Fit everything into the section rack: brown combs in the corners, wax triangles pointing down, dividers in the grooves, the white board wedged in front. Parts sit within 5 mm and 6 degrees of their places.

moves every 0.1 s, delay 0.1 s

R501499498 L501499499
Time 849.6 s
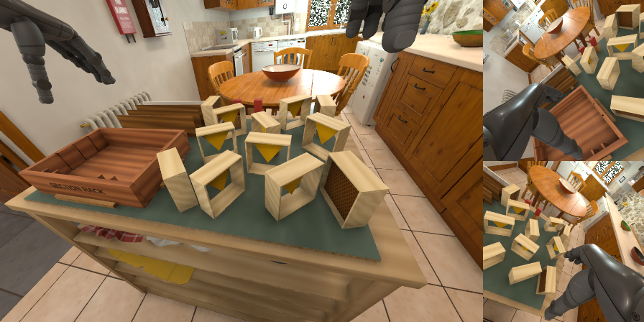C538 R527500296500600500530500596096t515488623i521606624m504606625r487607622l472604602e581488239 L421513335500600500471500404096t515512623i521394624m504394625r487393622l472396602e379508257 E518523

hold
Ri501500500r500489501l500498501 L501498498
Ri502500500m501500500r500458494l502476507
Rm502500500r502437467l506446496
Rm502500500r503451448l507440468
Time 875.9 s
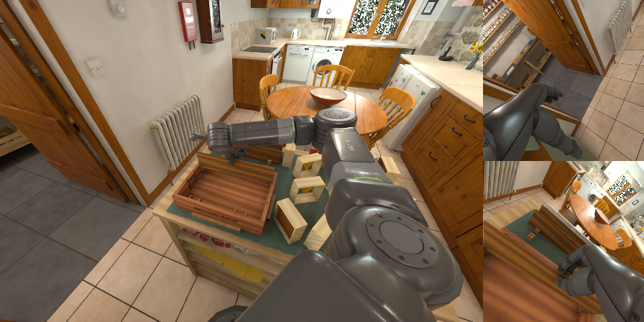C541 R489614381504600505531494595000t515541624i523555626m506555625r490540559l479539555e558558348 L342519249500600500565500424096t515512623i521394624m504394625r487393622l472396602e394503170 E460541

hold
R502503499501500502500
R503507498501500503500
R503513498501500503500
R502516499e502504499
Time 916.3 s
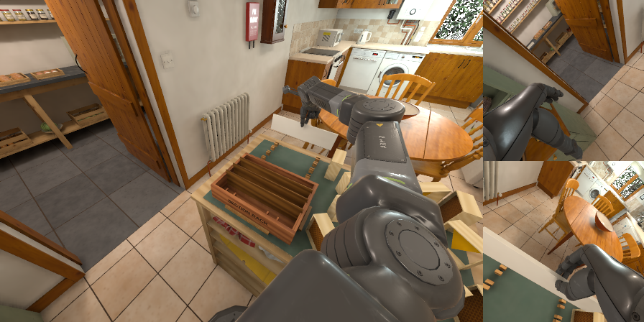C541 R574599439500600500557500582004t515536624i524554626m507555626r490541558l479539555e576547341 L342519249500600500565500424096t515512623i521394624m504394625r487393622l472396602e394503169 E460541

R499489499
hold
hold
B499500500
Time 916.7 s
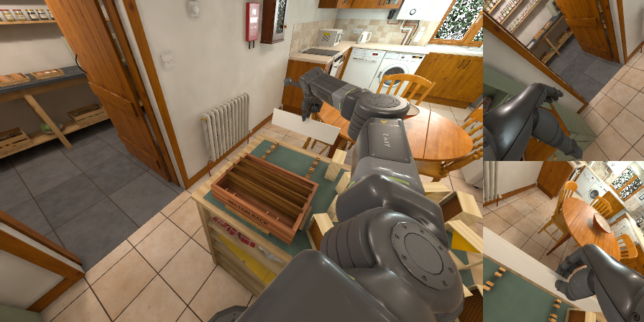C541 R574595439500600500558500582004t515536624i524554626m507555626r490541558l479539555e576546341 L342519249500600500565500424096t515512623i521394624m504394625r487393622l472396602e394503169 E460541

B491497500
B477493501
B464489501
B458488501
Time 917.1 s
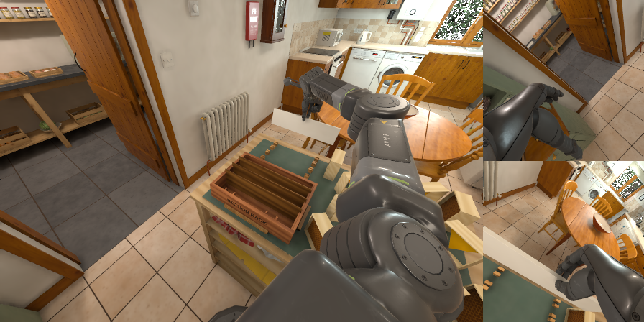C542 R574596439501600499557500582004t515536624i524554626m507555626r490541558l479539555e578546340 L342521249501600499565499424096t515512623i521394624m504394625r487393622l472396602e396503168 E460541

B463489501
B477493501
hold
hold
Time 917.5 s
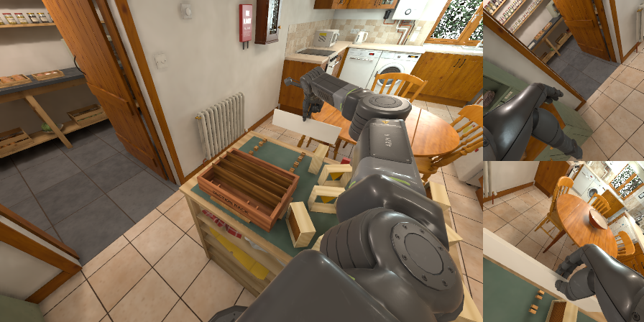C541 R573595440499600501558500582004t515536624i524554626m507555626r490541558l479539555e571546344 L342518249499600501565501424096t515512623i521394624m504394625r487393622l472396602e390503173 E460541

hold
hold
hold
hold
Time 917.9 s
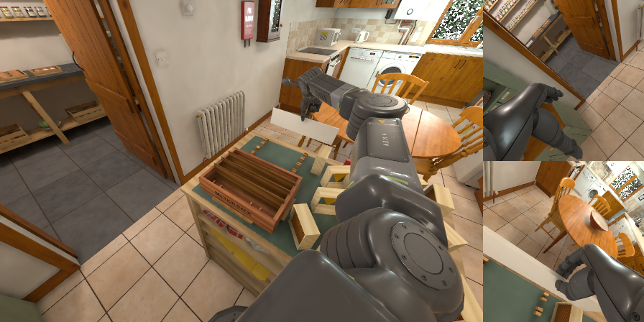C542 R574596439501600499558500582004t515536624i524554626m507555626r490541558l479539555e578546340 L342521249501600499565499424096t515512623i521394624m504394625r487393622l472396602e396503168 E460541

hold
hold
hold
hold
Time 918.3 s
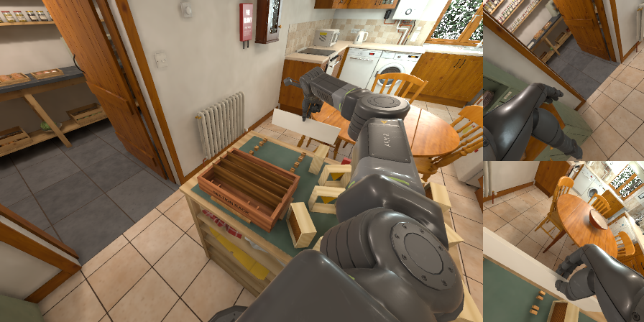C541 R574595440500600500558500582004t515536624i524554626m507555626r490541558l479539555e575546342 L342519249500600500565500424096t515512623i521394624m504394625r487393622l472396602e393503170 E460541

E498500
R501498498 L501499498 E482497
E456491
E434486
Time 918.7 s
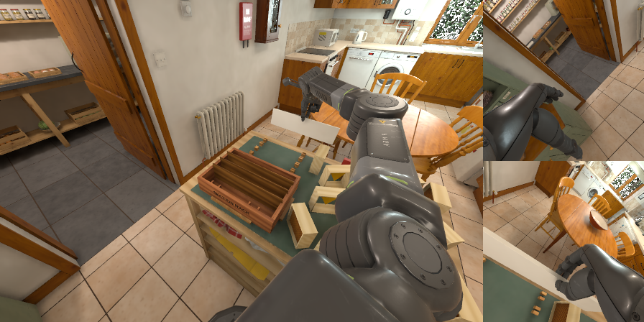C541 R571596440500600500556500583004t515536624i524554626m507555626r490541558l479539555e574546342 L342520247500600500566500425096t515512623i521394624m504394625r487393622l472396602e395503168 E459541

E431486
E450490
hold
hold
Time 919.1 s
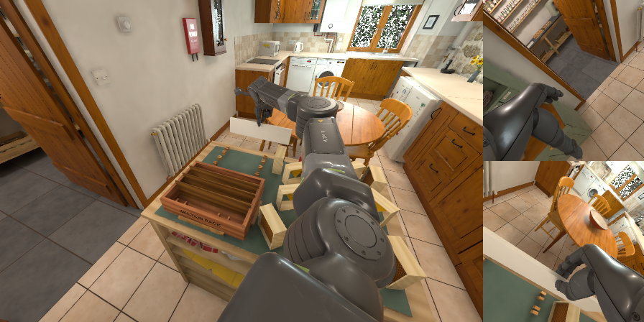C538 R516597451500600500534500594004t515536624i524554626m507555626r490541558l479539555e543547357 L342521206500600500582500443096t515512623i521394624m504394625r487393622l472396602e414504143 E445538

hold
R500498499
hold
hold
R497493493
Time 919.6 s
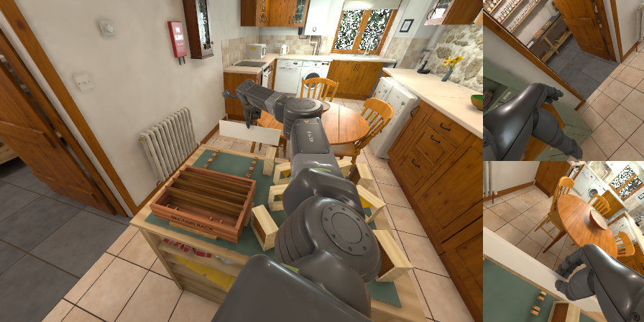C538 R507597452500600500530500595004t515536624i524554626m507555626r490541558l479539555e538547358 L343521200500600500585500447096t515512623i521394624m504394625r487393622l472396602e417504140 E443538

R493489487
R489487477
R484489467500500499500
R478490456
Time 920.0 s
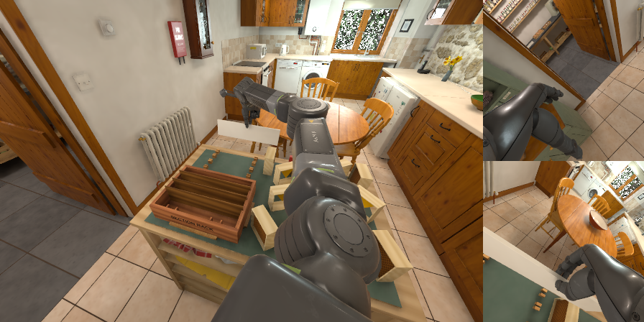C538 R505594447500600500530500595004t515536624i524554626m507555626r490541558l479539555e542547358 L343521200500600500585500447096t515512623i521394624m504394625r487393622l472396602e417504140 E443538

R474492448500500499500
R470494442500501499500
R468495438
R468497438499500499500e501497499
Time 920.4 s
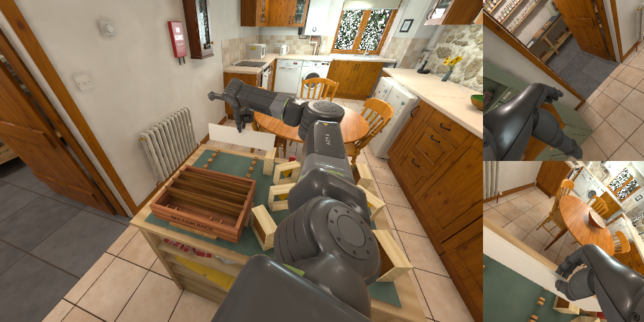C538 R495592428501600501531499595004t515536624i524554626m507555626r490541558l479539555e550548356 L343521200500600500585500447096t515512623i521394624m504394625r487393622l472396602e417504140 E443538

R468499437499500498500e495493501
R467500437
R467501436
R467503436499500499500
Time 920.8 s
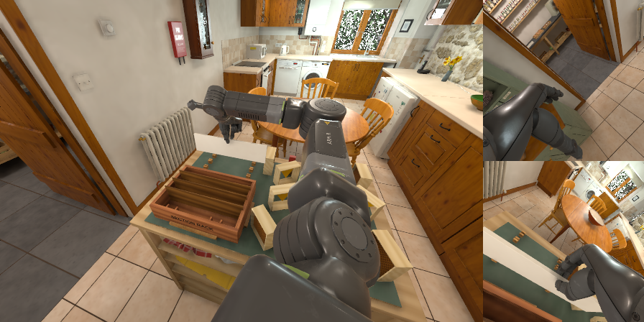C538 R483591404503600501531498595004t515536624i524554626m507555626r490541558l479539555e550546356 L343521200500600500585500447096t515512623i521394624m504394625r487393622l472396602e417504140 E443538

R468504437499500498500
R467507437e464490507
R468508439499501498500e459489506
R468511440e452485503
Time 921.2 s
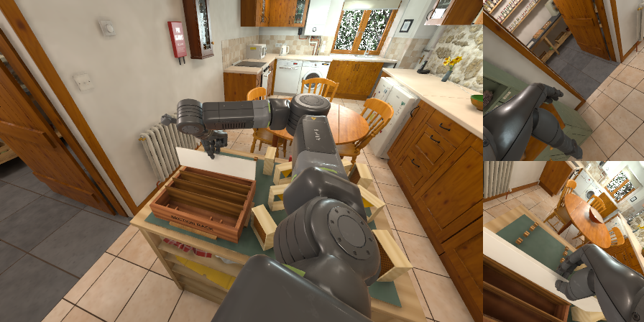C538 R470593379505600501531497595004t515536624i524554626m507555626r490541558l479539555e539544358 L343521200500600500585500447096t515512623i521394624m504394625r487393622l472396602e417504140 E443538

R470514442e449480499
R475515450499500499500e453480496
R480517460e458484494
R487520473e468489494
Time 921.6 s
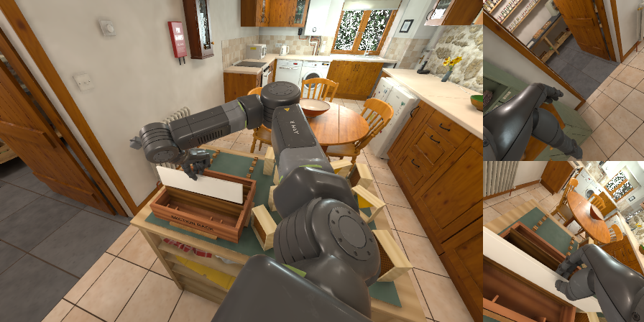C538 R459598356506600501531497595004t515536624i524554626m507555626r490541558l479539555e520537358 L343521200500600500585500447096t515512623i521394624m504394625r487393622l472396602e417504140 E443538

R493519484e479495496
R498512493
hold
R501499500500500500500
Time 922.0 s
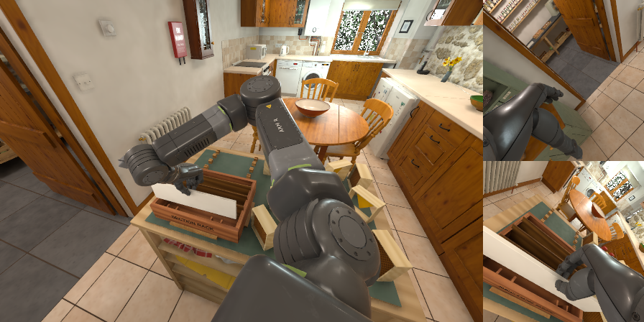C538 R455606348507600501532497595004t515536624i524554626m507555626r490541558l479539555e511535357 L343521200500600500585500447096t515512623i521394624m504394625r487393622l472396602e418504140 E443538

hold
hold
hold
hold
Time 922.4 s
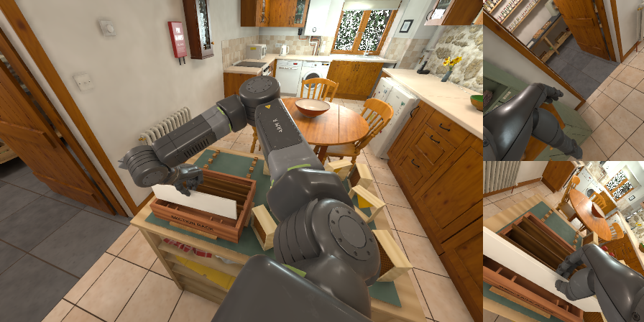C538 R455606348507600501532497595004t515536624i524554626m507555626r490541558l479539555e510535357 L343521200500600500585500447096t515512623i521394624m504394625r487393622l472396602e417504140 E443538

R502499501
hold
hold
hold
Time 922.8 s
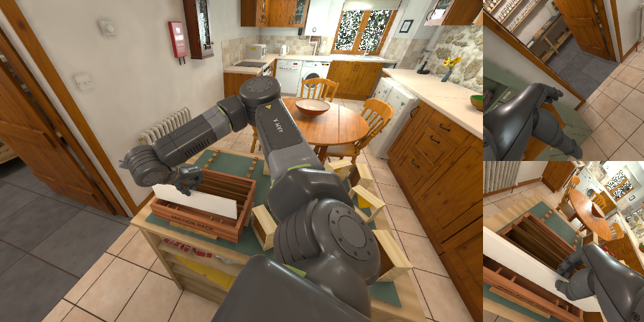C538 R455606348507600501532497595004t515536624i524554626m507555626r490541558l479539555e511535357 L343521200500600500585500447096t515512623i521394624m504394625r487393622l472396602e417504140 E443538

R502505500
R502509500
R502510500
R501507501
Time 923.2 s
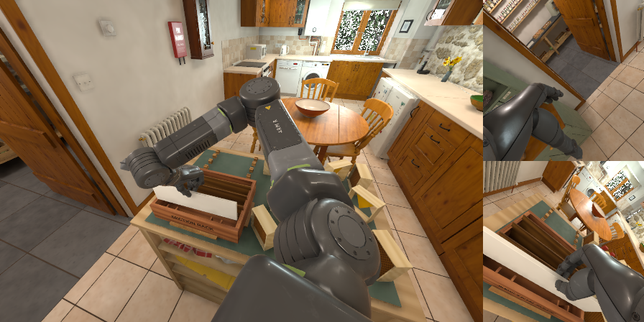C538 R456608348507600501532497595004t515536624i524554626m507555626r490541558l479539555e510536357 L343521200500600500585500447096t515512623i521394624m504394625r487393622l472396602e417504140 E443538

R500505501
R499503501
R499503500
R500504500
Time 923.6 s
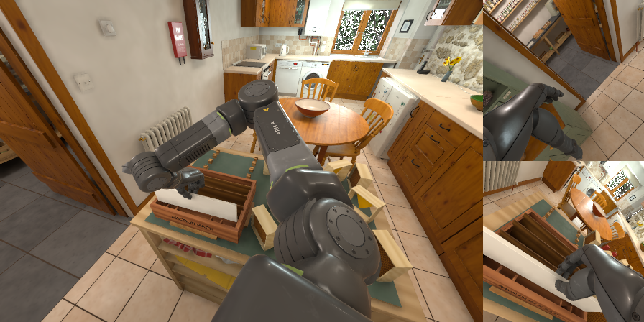C538 R455611349507600501532497595004t515536624i524554626m507555626r490541558l479539555e510537357 L343521200500600500585500447096t515512623i521394624m504394625r487393622l472396602e417504140 E443538

R500506500
R501507500
hold
R501501500
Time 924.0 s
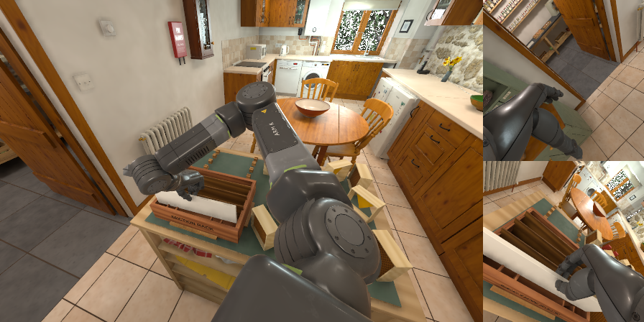C538 R455613348507600501532497595004t515536624i524554626m507555626r490541558l479539555e509539357 L343521200500600500585500447096t515512623i521394624m504394625r487393622l472396602e417504140 E443538

hold
hold
R501503498501500501500
R501508497
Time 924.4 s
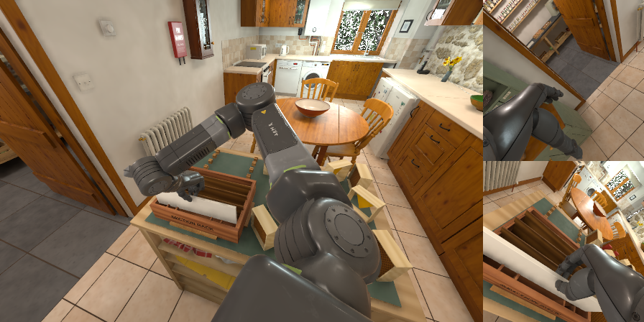C538 R455614349507600501532497595004t515536624i524554626m507555626r490541558l479539555e509539357 L343521200500600500585500447096t515512623i521394624m504394625r487393622l472396602e417504140 E443538

R502513497501501501500
R501516499501501501500
R501520499
R500522498e491508499
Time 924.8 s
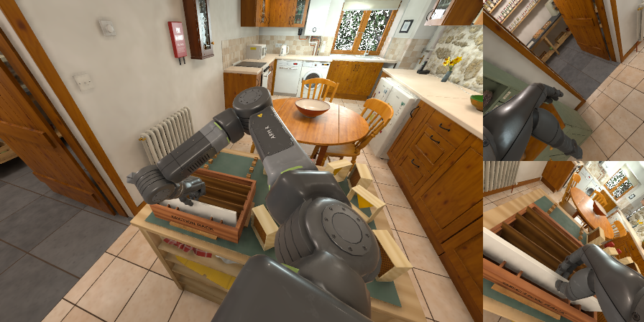C538 R455620348505600502533496594004t515536624i524554626m507555626r490541558l479539555e507541357 L343521200500600500585500447096t515512623i521394624m504394625r487393622l472396602e417504140 E443538

R501518498
R501513499
R501508500
R501505500
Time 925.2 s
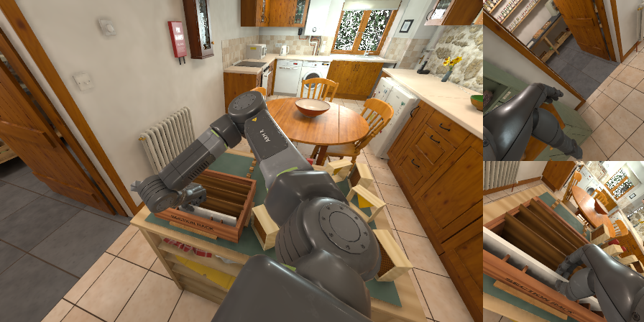C538 R455626347505600503533496594004t515536624i524554626m507555626r490541558l479539555e505544357 L343521200500600500585500447096t515512623i521394624m504394625r487393622l472396602e417504140 E443538

hold
hold
hold
R501500500t501505499i499497499m500498499l500500501
